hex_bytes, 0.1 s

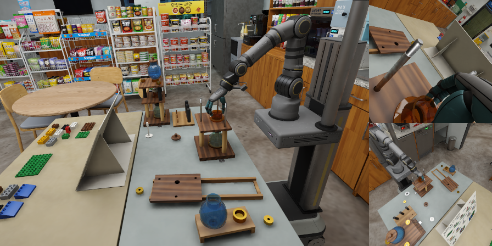R 124 421 906, 0 100 1, -95 0 -30, 44, tips 13 6 105, 18 63 105, 3 63 105. Base. Camera 615, -2 46 89, 100 5 0

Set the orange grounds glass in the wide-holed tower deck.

7F9802817800800800A40800800800800800800800800800800800800
